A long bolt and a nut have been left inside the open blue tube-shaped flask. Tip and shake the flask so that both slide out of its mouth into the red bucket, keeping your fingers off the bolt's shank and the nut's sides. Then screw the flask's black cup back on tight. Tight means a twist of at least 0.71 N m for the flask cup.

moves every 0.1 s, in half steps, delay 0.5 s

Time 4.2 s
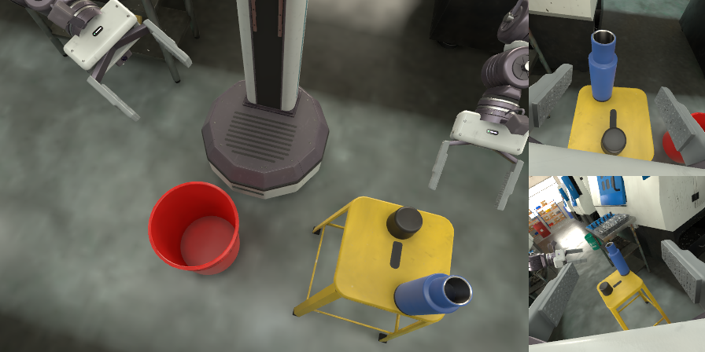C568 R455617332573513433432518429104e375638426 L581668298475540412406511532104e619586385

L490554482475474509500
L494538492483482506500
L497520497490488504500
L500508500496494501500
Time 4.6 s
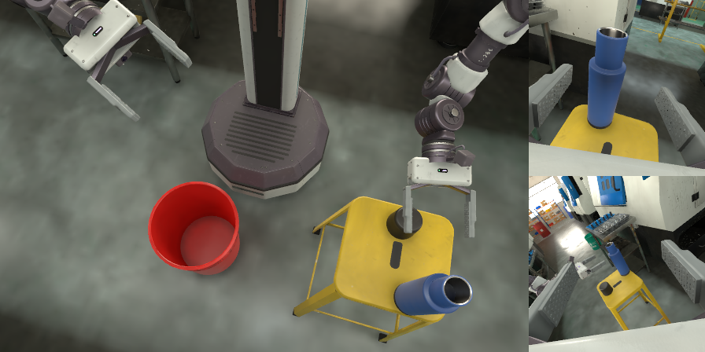C568 R455617332574513433432518429104e375638425 L576686288496513401400505505104e601626381

L500500503
R500498503
hold
hold
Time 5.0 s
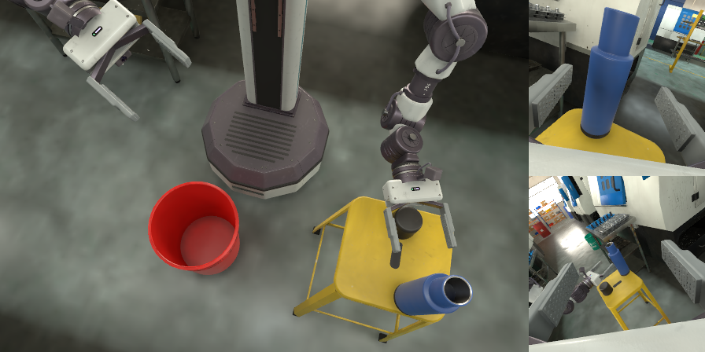C568 R455617332574513433432518429104e375638425 L575695285508500400400500492104e583644382

hold
L499496501
hold
L499496504
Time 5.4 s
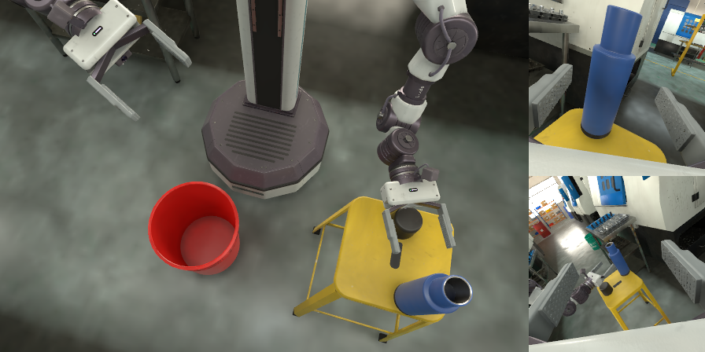C568 R455617332574513433432518429104e375638425 L575695285509500400400500491104e582644382

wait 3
L503502489
L506506472
L508514446
L511520426
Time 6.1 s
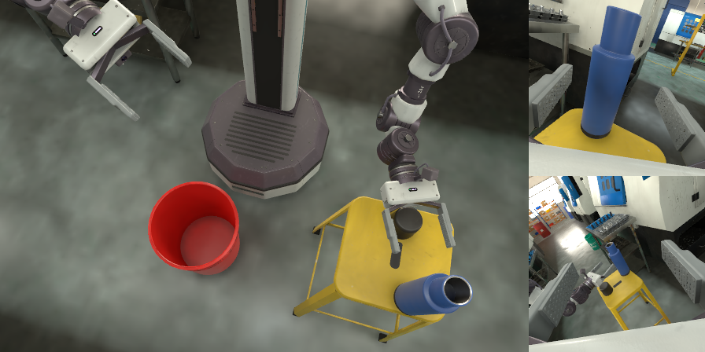C568 R455617332574513433432518429104e375638425 L574695285509500400400500491104e582644383

L510516434500500500500
L508510455
L507504467501500499500e424516475
L506504475e426508472
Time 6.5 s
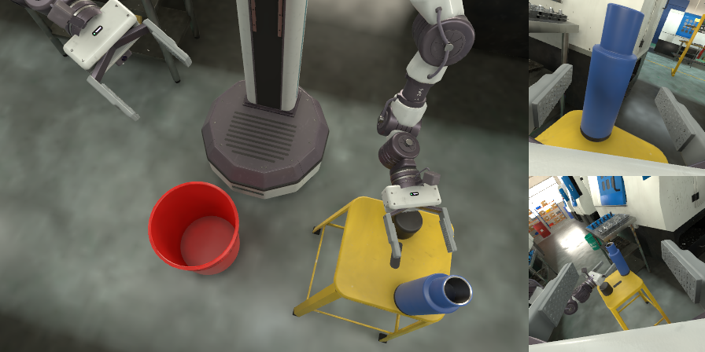C568 R455617332574513433432518429104e375638425 L576696280509500400400500491104e578646380

L507512482503498500500e446500472
L503516486e469494477
L506506475e487486473
L508500463e491474458
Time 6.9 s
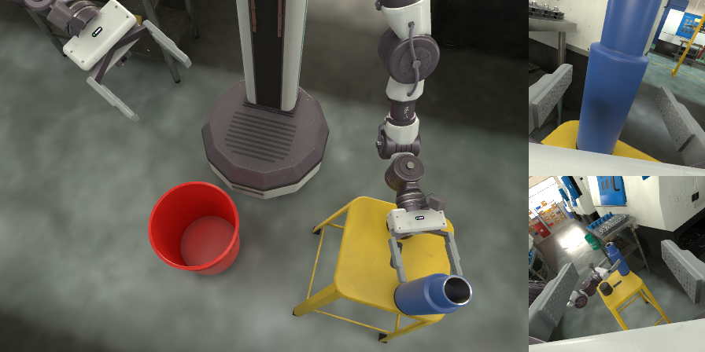C568 R455617332574513433432518429104e375638425 L577699269508500400400500492104e560651374

L507500456e500466446
L503504466501500501500e514468458
L501494476500500500500e525478477
L501490490500500500500e521488490
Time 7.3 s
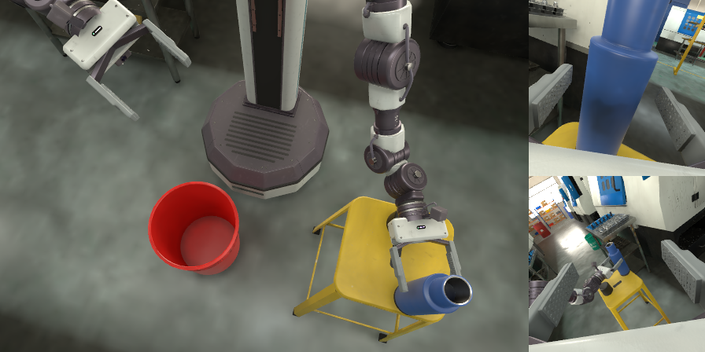C568 R455617332574513433432518429104e375638426 L579702263509501400400501491104e553650370

Le511494497
hold
L500498503500502500460
L500498503500502500460e500500497
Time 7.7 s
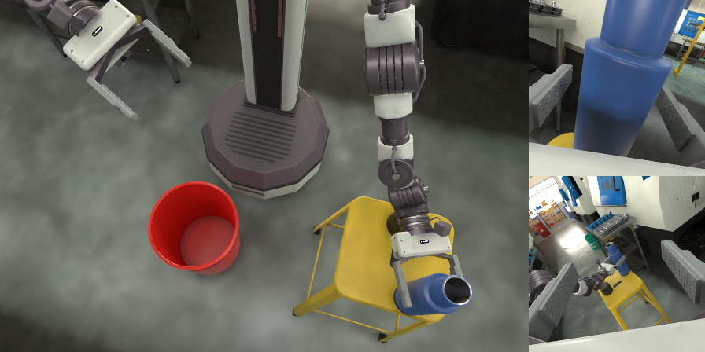C568 R455617332574513433432518429104e375638426 L579702257510500400400500490104e555645362

L500498503500500500460e500500497
L500496503500500500460e499496499
L499496504500500500460e499498499
L499496504500500500460e499498499
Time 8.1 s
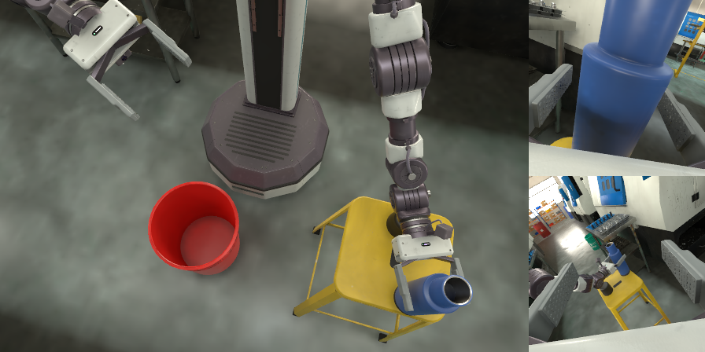C568 R455617332574513433432518429104e375638426 L579701257509500400400500491103e556644362

L499496504500500500460e499498499
L499496504500500500490e499500501
L499494504500500500490e499500501
L499494504500500500490
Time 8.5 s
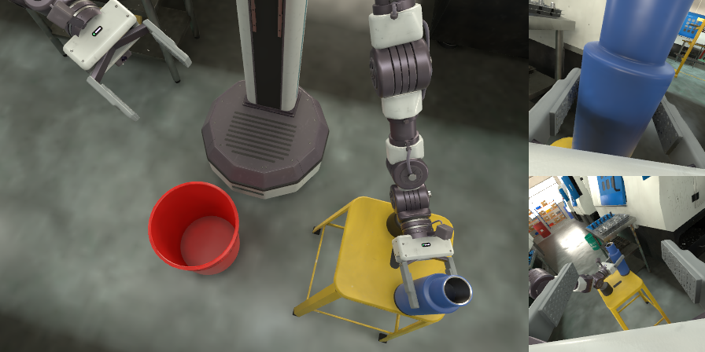C568 R455617332574513433432518429104e375638425 L579702256509500400400500491072e556644362

hold
hold
hold
L500494503
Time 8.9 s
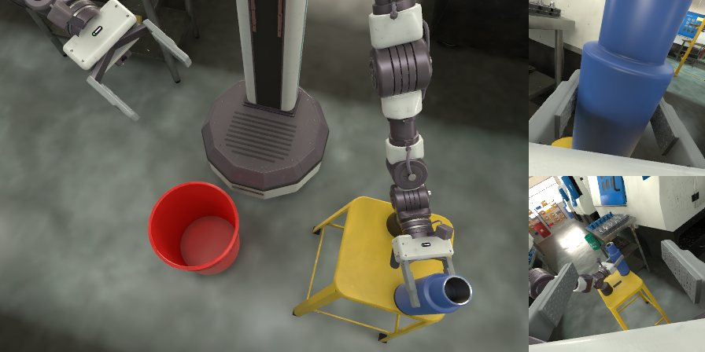C568 R455617332574513433432518429104e375638425 L579702256509500400400500491072e556644362

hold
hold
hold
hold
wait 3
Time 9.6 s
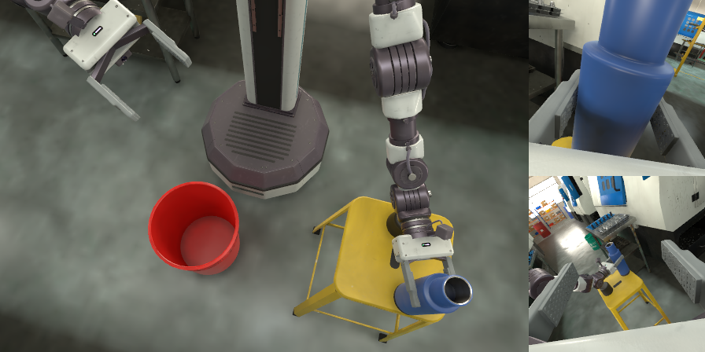C568 R455617332574513433432518429104e375638426 L579702256509500400400500491072e556644362

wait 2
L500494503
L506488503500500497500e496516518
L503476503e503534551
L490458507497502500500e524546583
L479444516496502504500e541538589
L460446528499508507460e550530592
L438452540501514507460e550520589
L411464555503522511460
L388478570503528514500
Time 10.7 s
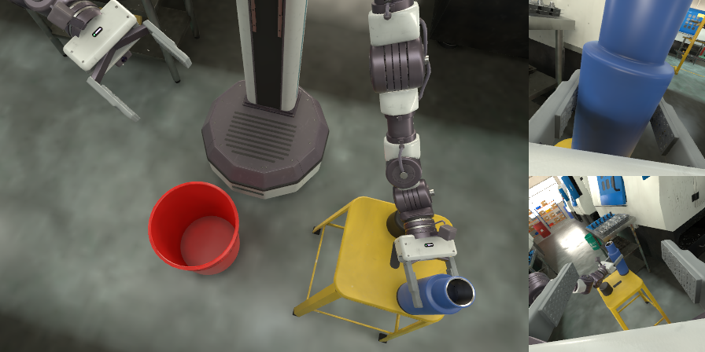C568 R455617331574513433432518429104e375638426 L580699256508501400400501492073e558649371

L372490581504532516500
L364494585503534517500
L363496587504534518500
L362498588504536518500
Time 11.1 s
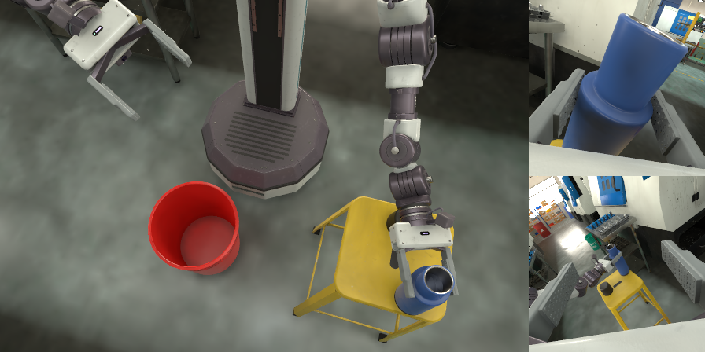C568 R455617332574513433432518429104e375638426 L569690263500502400400496500074e568654389

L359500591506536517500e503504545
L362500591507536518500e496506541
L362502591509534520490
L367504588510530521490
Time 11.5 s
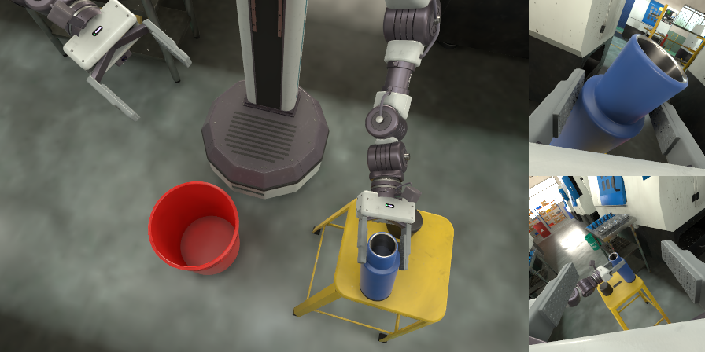C568 R455617332574513433432518429104e375638425 L544689278479504402403485520075e573655403

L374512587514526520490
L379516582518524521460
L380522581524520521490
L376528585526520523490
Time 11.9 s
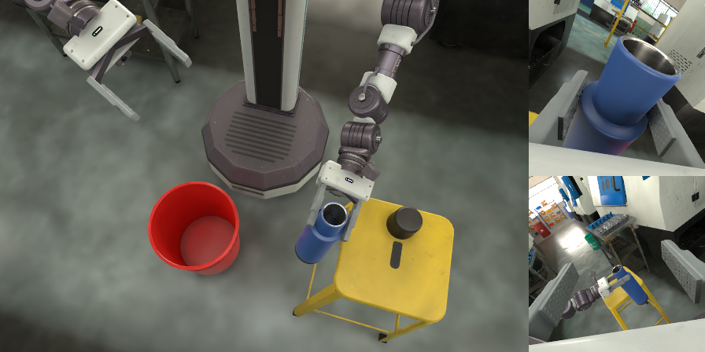C568 R455617332574513433432518429104e375638425 L517690295457505410413472540066e572656412

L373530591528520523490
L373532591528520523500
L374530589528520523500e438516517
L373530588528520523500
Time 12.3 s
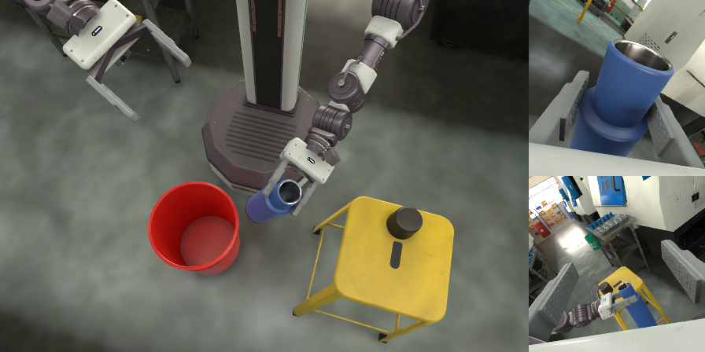C568 R455617332574513433432518429104e375638425 L493694311442509419425456549064e567658416

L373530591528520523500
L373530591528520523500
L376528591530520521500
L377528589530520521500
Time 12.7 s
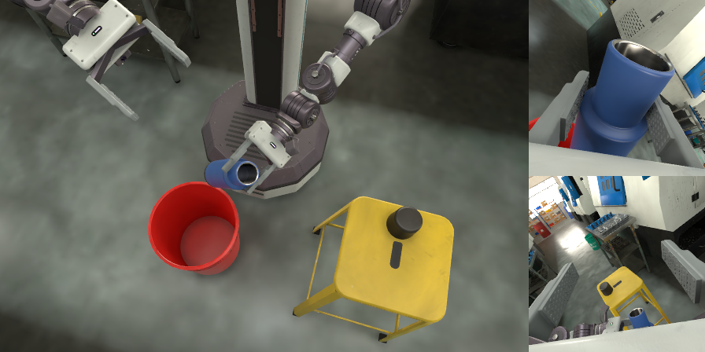C568 R455617332574513433432518429104e375638425 L468700328431513429439437548064e557661420

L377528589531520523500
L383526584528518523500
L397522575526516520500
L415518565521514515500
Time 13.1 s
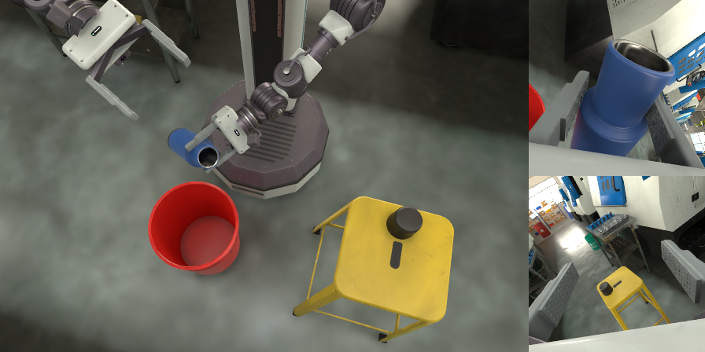C568 R455617332574513433432518429104e375638425 L443706345420514442455421542064e544663421

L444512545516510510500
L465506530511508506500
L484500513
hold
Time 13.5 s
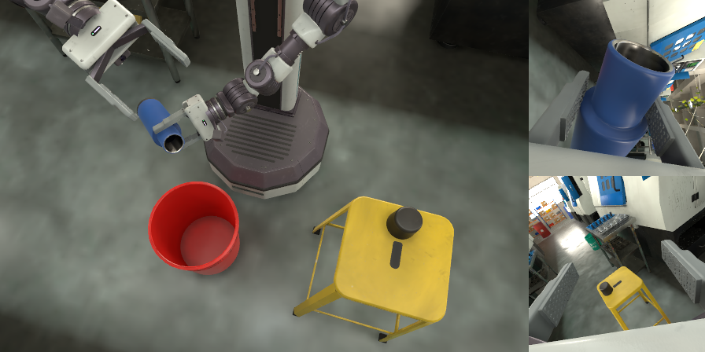C568 R455617332574513433432518429104e375638425 L420712361412512454472409531064e528664419

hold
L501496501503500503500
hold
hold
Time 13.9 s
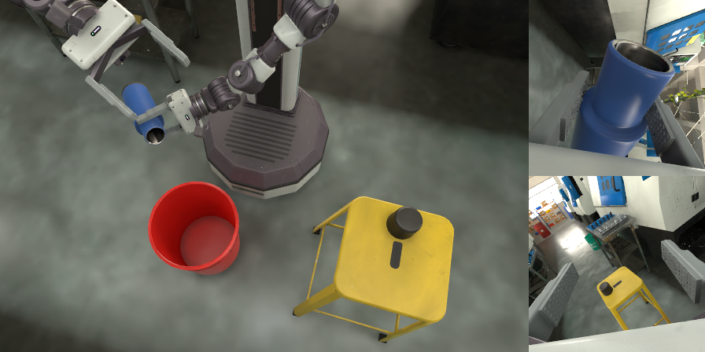C568 R455617332574513433432518429104e375638425 L411714368409511460478406525064e520663417

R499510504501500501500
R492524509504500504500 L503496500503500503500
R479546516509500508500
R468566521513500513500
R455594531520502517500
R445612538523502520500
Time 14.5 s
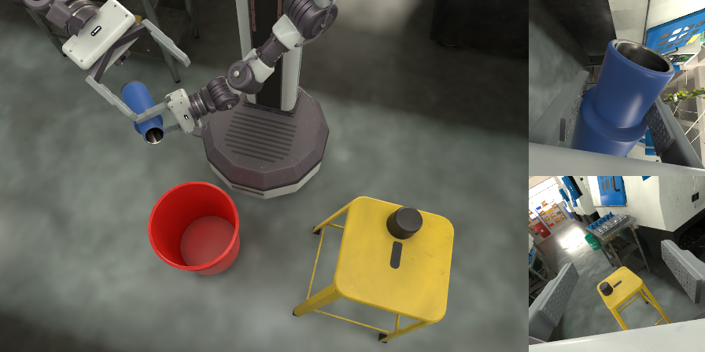C568 R455617332574513433432518429104e375638426 L411714368409511460478406525064e520663417

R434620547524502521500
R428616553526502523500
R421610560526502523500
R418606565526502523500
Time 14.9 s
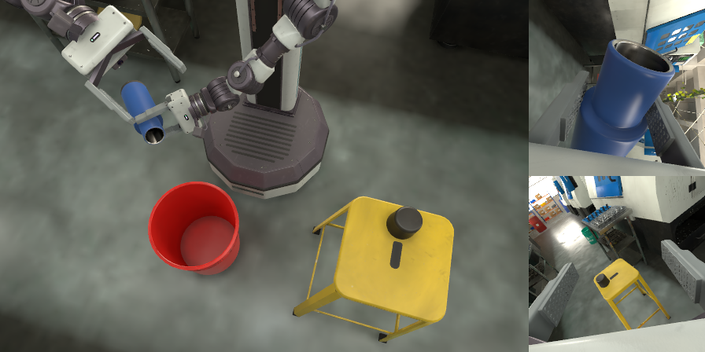C568 R450627335572521434431519430104e371636433 L411714368409511460478406525064e520663417

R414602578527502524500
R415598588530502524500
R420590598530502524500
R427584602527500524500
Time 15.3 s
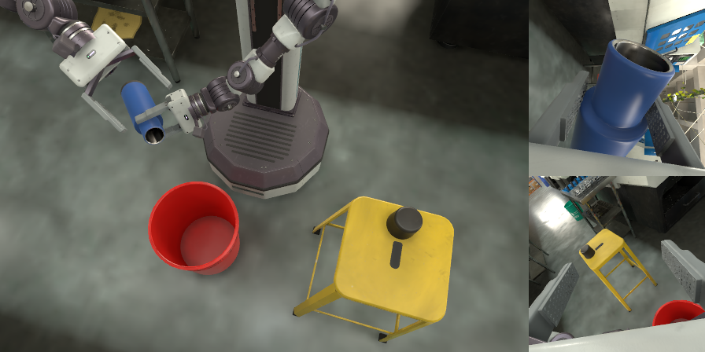C568 R436650344567541439427520434104e365630445 L411714368409511460478406525064e520663417

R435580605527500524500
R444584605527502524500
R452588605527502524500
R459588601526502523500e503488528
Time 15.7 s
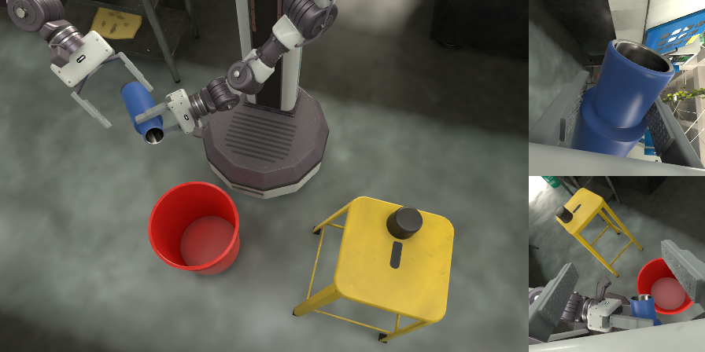C568 R419670359559562447424520439104e359620456 L411714368409511460478406525064e520663417

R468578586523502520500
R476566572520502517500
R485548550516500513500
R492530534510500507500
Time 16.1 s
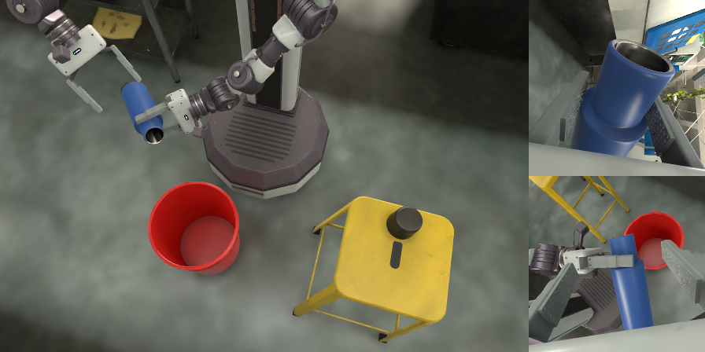C568 R406686379547578459420519443104e356611464 L411714368409511460478406525064e520663417

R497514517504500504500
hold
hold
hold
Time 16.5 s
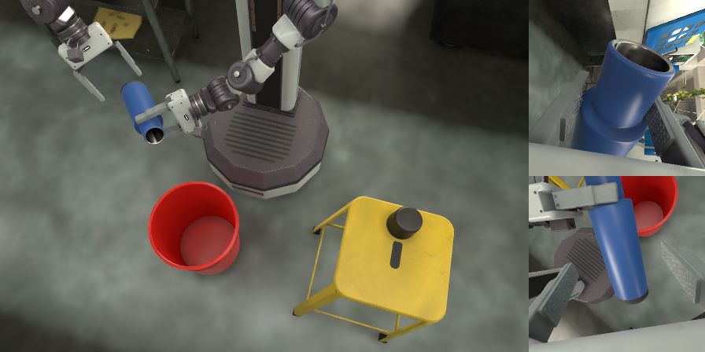C568 R400701394536588471417516446104e357611468 L411714368409511460478406525064e520663417

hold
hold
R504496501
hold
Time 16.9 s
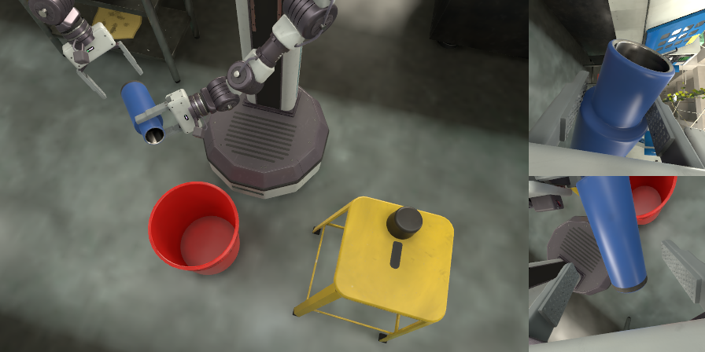C568 R399704397534590474417516447104e357611468 L411714368409511460478406525064e520663417

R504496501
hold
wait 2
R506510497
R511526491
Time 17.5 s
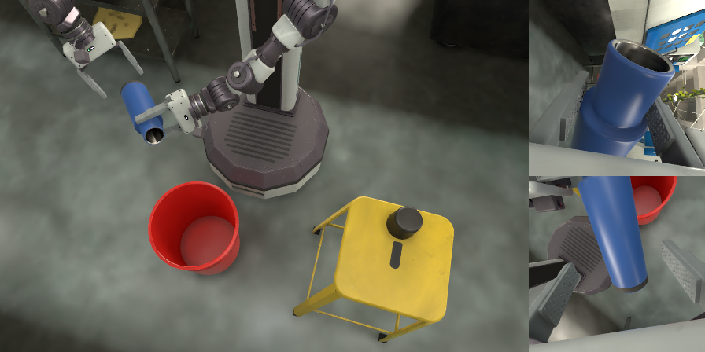C568 R399704397534590474417516447104e357611468 L411714368409511460478406525064e520663417

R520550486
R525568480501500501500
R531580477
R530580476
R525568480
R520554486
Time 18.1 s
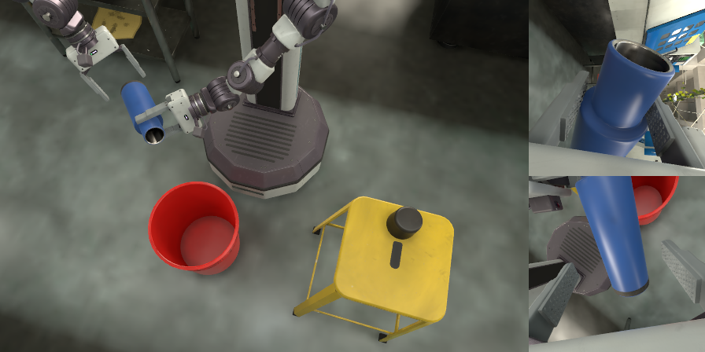C568 R401708396534590474417516447104e360617467 L411714368409511460478406525064e520663417

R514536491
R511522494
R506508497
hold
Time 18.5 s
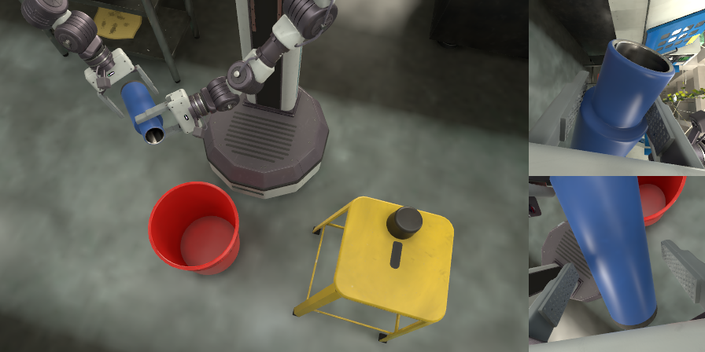C568 R406725391534590474417516447104e368631462 L411714368409511460478406524064e520663417

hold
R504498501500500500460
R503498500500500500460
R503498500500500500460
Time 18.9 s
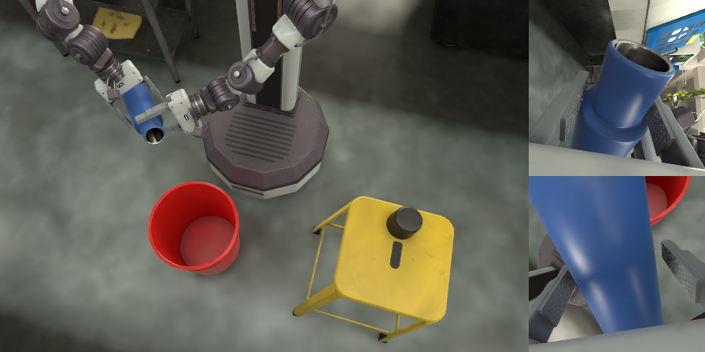C568 R408729390534590474417516447104e371635461 L411714368409511460478406525064e520663417

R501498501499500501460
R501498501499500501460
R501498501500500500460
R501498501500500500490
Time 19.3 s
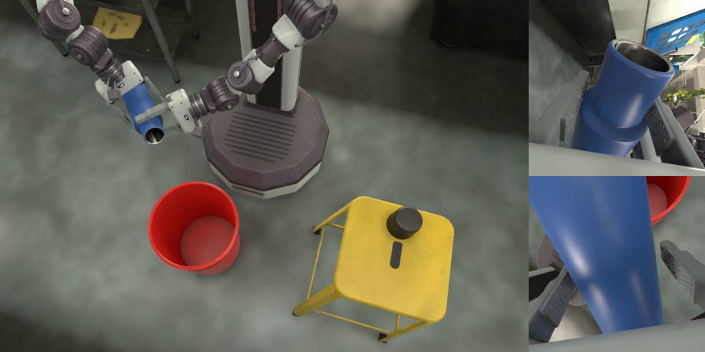C568 R408729390534590474417516447090e371635461 L411714368409511460478406525064e520663417

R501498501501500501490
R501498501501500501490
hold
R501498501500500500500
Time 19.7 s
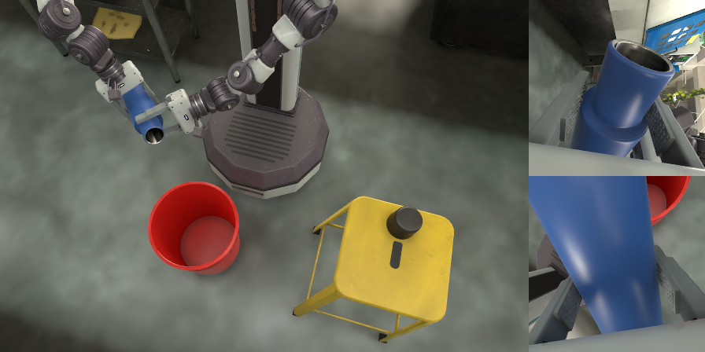C568 R408729390534590474417516447074e371635461 L411714368409511460478405524064e520663417

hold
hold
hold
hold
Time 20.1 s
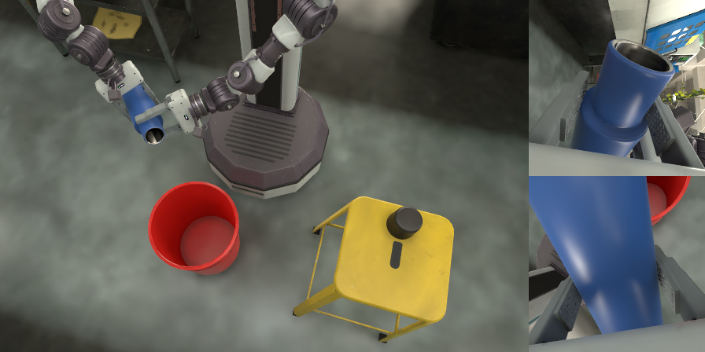C568 R408729390534591474417516447073e371635461 L411714368409511460478405524064e520663417

L503498503500500500529
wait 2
R503496500 L503500500
L503500500
hold
L507498504
L516496507
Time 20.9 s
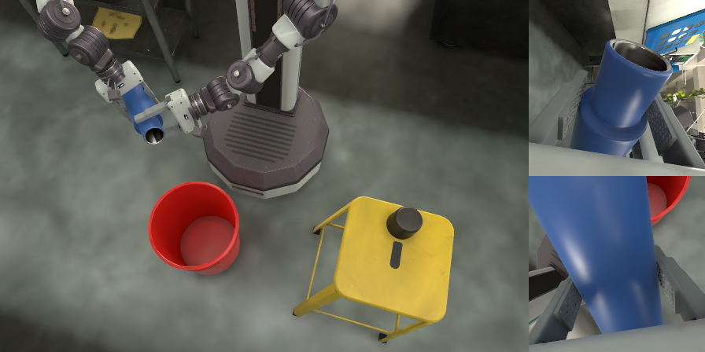C568 R408730390534591475417516447073e371635461 L411714368409511460478406524075e520663417

L531496514
L548494520
L568492528e561504544
L584488532
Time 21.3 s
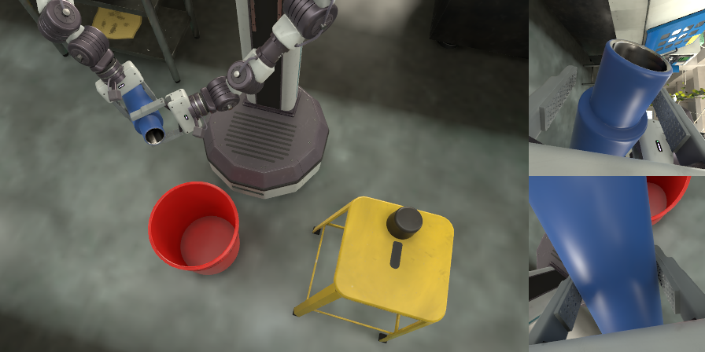C568 R408730390534591475417516447073e371635460 L411714368409511460478405524093e520663417

L596486528500498497511
L602482511503494494500
L607478486507490487500
L610474457511486480500
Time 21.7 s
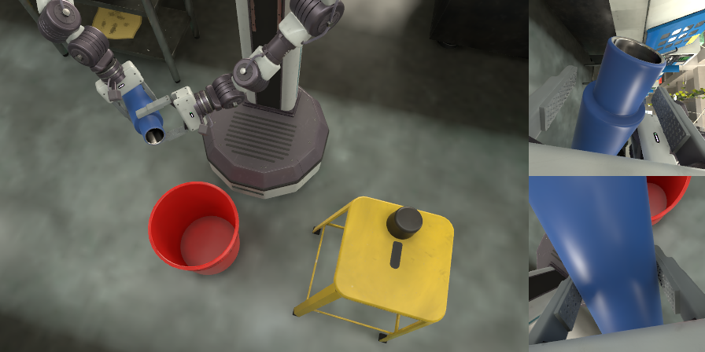C568 R408730390534591475417516447073e371635461 L417713370409511460478405524093e529663422

R503498500 L612470433513482473500
R506498500501502499500 L614468413517480469500e565482514
R511502500503504494500 L616466406518478467500e555486498
R520504500504508490500 L616466404518478465500
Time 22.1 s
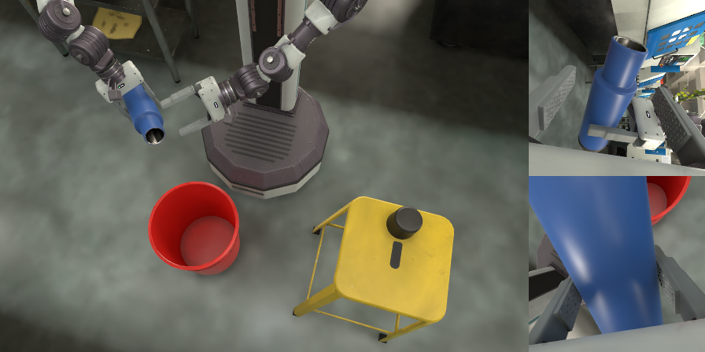C568 R408730390534591475417516447073e371635460 L435711374410515458474406522102e546662432

R530510499506512486500 L617466405517476466500
R540514497510516482500 L619464404518476465500
R549518496513518476500 L619466406517478466500
R559522494514522472500 L613466409517478466500
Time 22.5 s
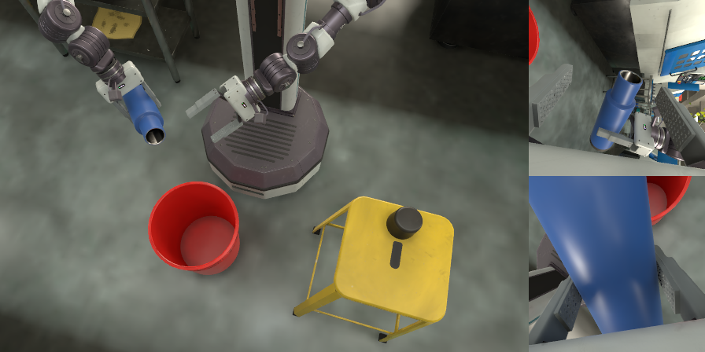C568 R409730390534591475417517447073e371635460 L457705361420536451455411508104e560658435

R561522493515524470500 L611468416520480469500
R559522494515524470500 L612464422521480470500e560462357
R555520493514522472500 L619464429521480473500
R554520494513520473500e540532483 L621464440524480479500
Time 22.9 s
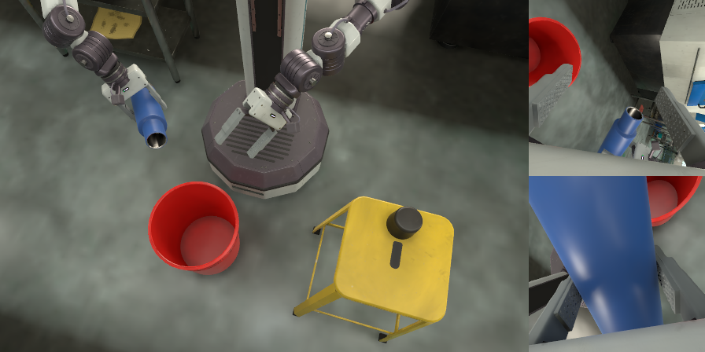C568 R415733389542588476415529456073e375640457 L480699343440559446436424490104e571656425

R547518496511518477500e537528483 L629464450527480482500e567392336
R537514497510516482500 L634464461531480483500e577360351
R528508497507512484500 L643462467535478484500e577338380
R521506499506508489500 L644460471537478486500e569338414
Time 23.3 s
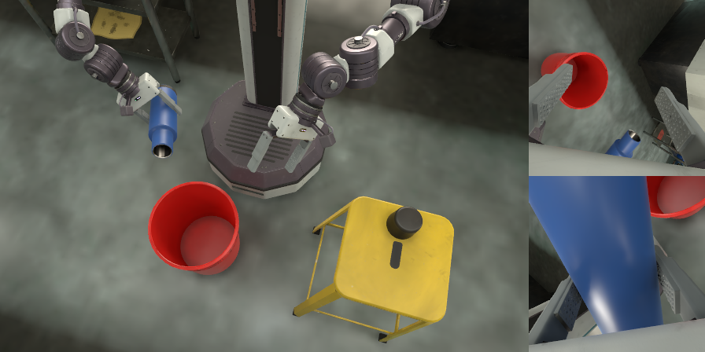C568 R426738388555580478417549473073e382646453 L501692327460575448425441472104e582650401

R514502500503506494500 L643458473537478486500e554354440
L641456474535478487500e538372459
L637454476534478489500e523396469
R497498500499500499500 L623458478530480490500e511418475
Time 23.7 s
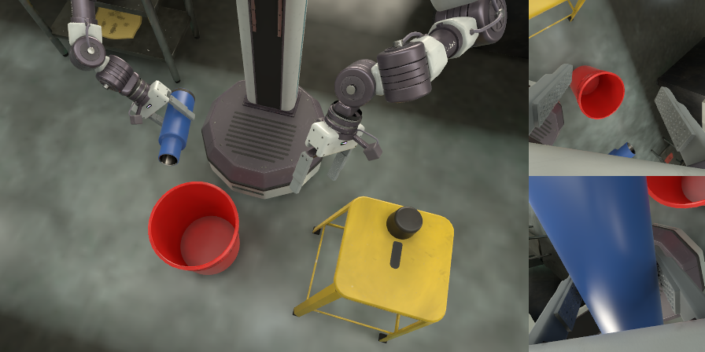C568 R434742387564573477423563487073e388651450 L525685318476587457424456453104e597626374

R499498501 L607462480527484490500e499434470
L596466480525486491500e494436472
L589466481523486491500e489436469
L572472487516488493500e487446470
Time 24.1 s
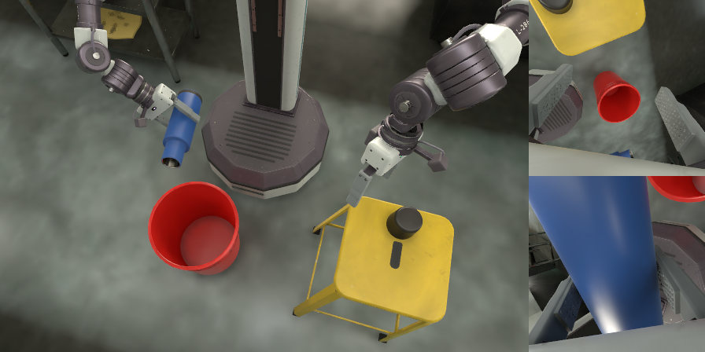C568 R437742386566571476425566491073e390651450 L552677312489596475429475434104e606600366

L551478491511492494500e487458476
L528486497507496496500
L511492500503498497500
hold
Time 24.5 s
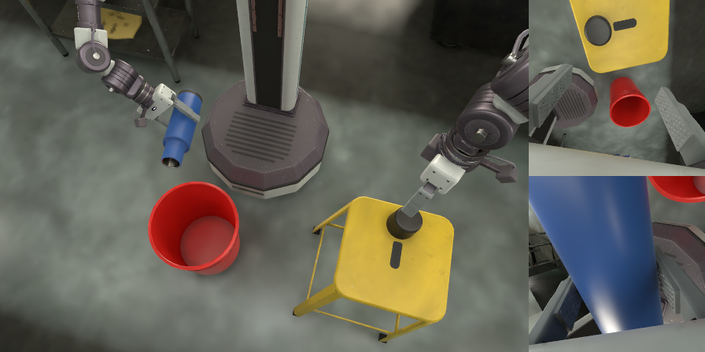C568 R437742386566571476426566491073e390651450 L575669307497600494437494422104e606587361

hold
hold
hold
hold
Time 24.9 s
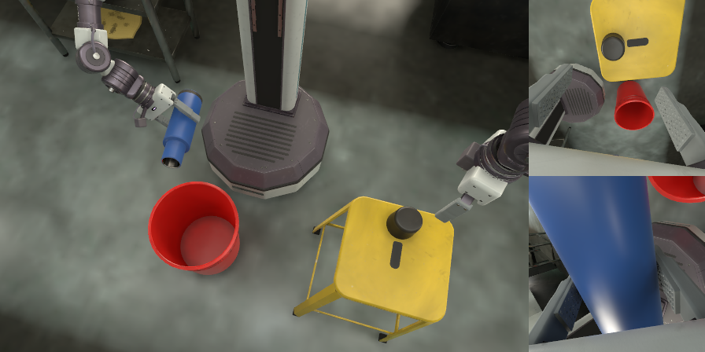C568 R437742386566571476426566491073e390652450 L582666306499600500440500420104e604581358

R494496503 L497500503
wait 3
R499498501
R499504501 L500504503
R499516501e500518497 L500516503e497516497
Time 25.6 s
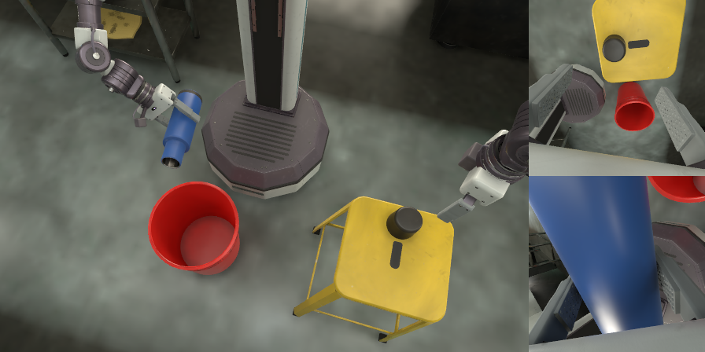C568 R437742386566571476426566491073e389651450 L582667306500600500440500420104e604581358

R500530503e499532499 L500530503e497532497
R499542501e499546499 L497544503e497546497
R499550501e501548493 L499552501e497550497
R499556501e504550490 L499556501e497552497
R499550501e501548493 L499550501e497550497
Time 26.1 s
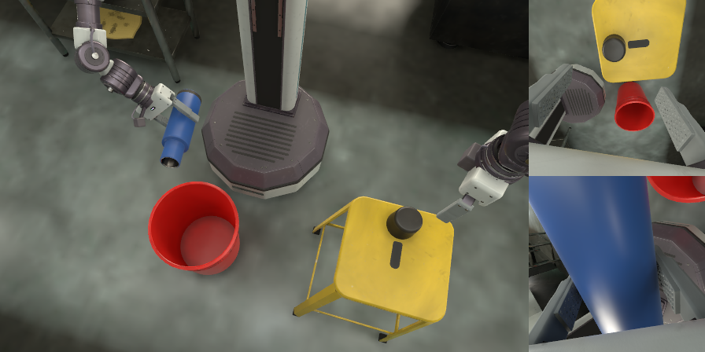C568 R436743386566571476426566491073e389652449 L582667306500600500440500420104e604582358

R499544501e500546497 L500544503e499548499
R500540503e497544500 L499540504e499546499
R500542503e499544499 L500540503e499544499
R500544503e500546497 L499544501e497546497
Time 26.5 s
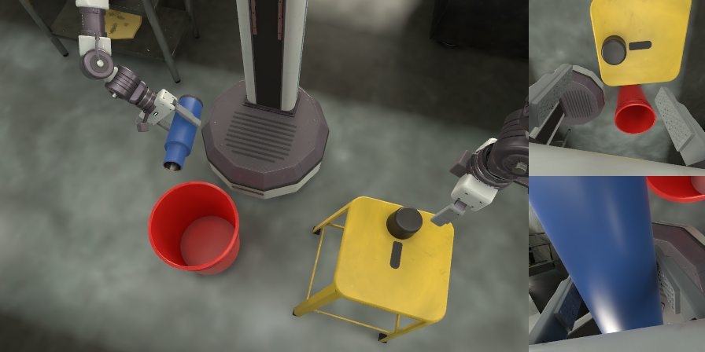C568 R436752386566571476426566491073e390661449 L582677306500600500440500420104e604591358

R499540501e500546500 L499542501e497544497
R499542501e499546499 L497544503e497546497
R499542501e499546499 L500542503e499548499
R499544501500500500500e500546497 L500544503e499548499
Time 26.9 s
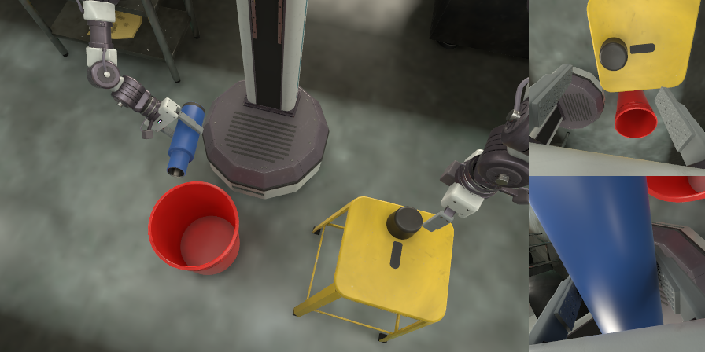C568 R437763386566571476426566491073e390670448 L582687306500600500440500420104e604600358

R499542501e499546499 L500542503e499546499
R500544503e499548499 L499544501e497546497
R499542501e497548500 L499542501e499548499
R499536501e496546504 L499536501e499546499
